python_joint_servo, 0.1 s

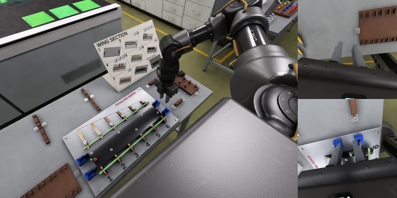R joints 97 58 -123 117 -64 -8 52, 413 -398 932, 0 0 -100, -100 -6 0, 28. L joints 95 72 -110 123 -76 -7 -57, 371 449 973, 0 0 -100, -29 -96 0, 26. Torso joints 829. Base. Camera 108 -47 1518, 48 -39 -79, -63 -78 0
right.servo_j([1.689, 1.011, -2.154, 2.033, -1.110, -0.148, 0.910])
right.gripper.move(0.028)
left.servo_j([1.657, 1.260, -1.916, 2.150, -1.335, -0.121, -0.994])
left.gripper.move(0.026)
torso.move(0.829)
base.move(0.000, 0.000, 0.000)

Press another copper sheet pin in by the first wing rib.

right.servo_j([1.696, 1.107, -2.160, 1.918, -1.106, -0.106, 0.712])
left.servo_j([1.653, 1.258, -1.918, 2.146, -1.330, -0.124, -0.998])
torso.move(0.830)
